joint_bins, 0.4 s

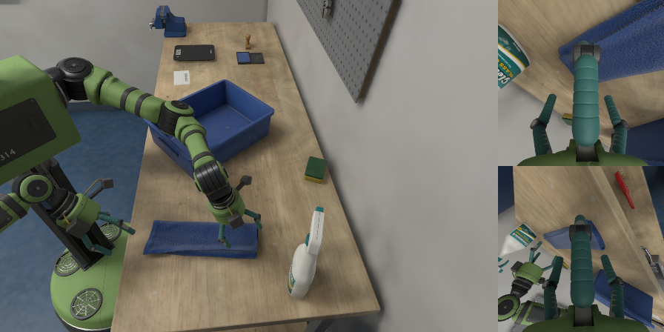R joints 83 28 -92 129 -131 75 -21, 433 25 986, 47 34 -81, -65 -48 -58, 80. L joints 72 28 -62 64 51 -92 -26, 648 255 956, 24 18 -95, -77 -56 -30, 100. Torso joints 752. Camera 919 -80 1690, -41 54 -74, 78 63 3

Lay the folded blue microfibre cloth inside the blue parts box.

128 128 128 128 128 128 128 199 112 129 126 127 120 142 140 249 128
